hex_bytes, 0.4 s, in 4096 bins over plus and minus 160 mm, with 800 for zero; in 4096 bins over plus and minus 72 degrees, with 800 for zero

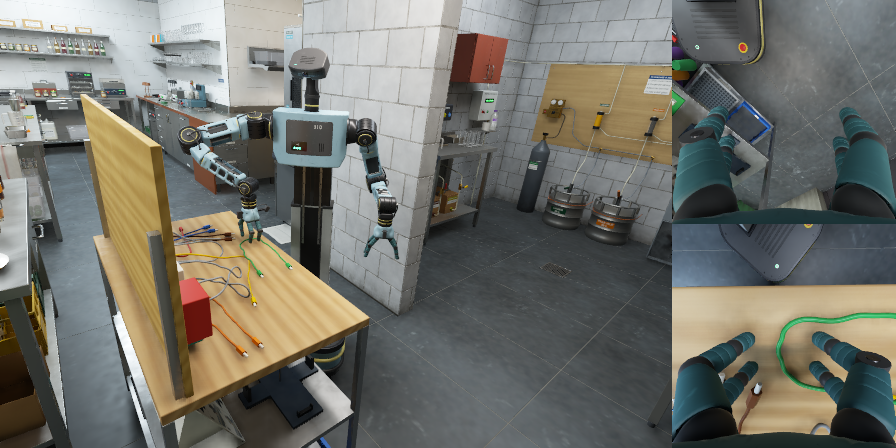R -329 671 1408, 0 100 0, 61 0 -79, 57, tips 19 -37 128, 19 36 129, -19 37 129, -19 -38 129. L 231 706 1377, 0 100 0, 100 0 -6, 112, tips 19 66 131, 19 -66 131, -19 -66 131, -19 66 131. Base. Camera 1540, 2 39 92, 100 -5 0

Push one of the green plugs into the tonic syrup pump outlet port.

7FB7FC7EB8008008005F38007E8804800812806800800800800800800800800800800800800000800800800800800800800800800800800800800800800
